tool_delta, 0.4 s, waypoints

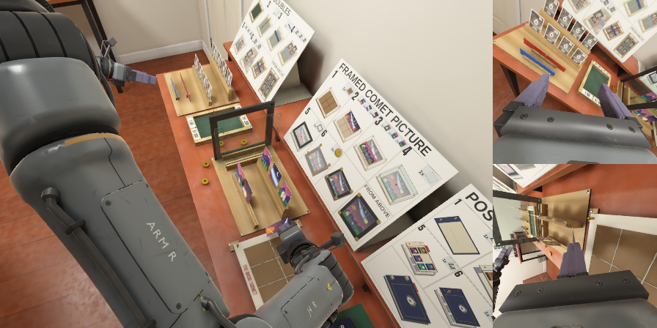R 99 721 353, -16 64 75, 47 72 -51, 0. L -355 635 900, 76 53 37, 60 -34 -73, 94. Base. Camera 807, 0 78 62, 100 1 0

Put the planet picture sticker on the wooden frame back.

R505528490480487540501 L500500500 B500500500
